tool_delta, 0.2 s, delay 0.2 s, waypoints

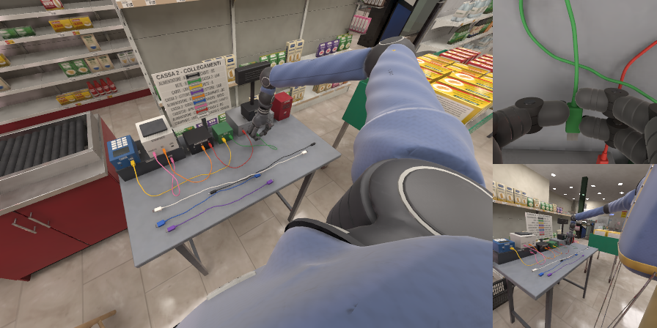R 71 734 825, -10 99 1, -83 -8 -55, 7, tips 0 -17 158, 15 10 160, -15 15 160. Base. Head -36 50. Camera 783, 0 77 64, 100 0 0

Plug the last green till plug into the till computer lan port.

R451495515502498506493t500512494i500489494m500489494 B500501500
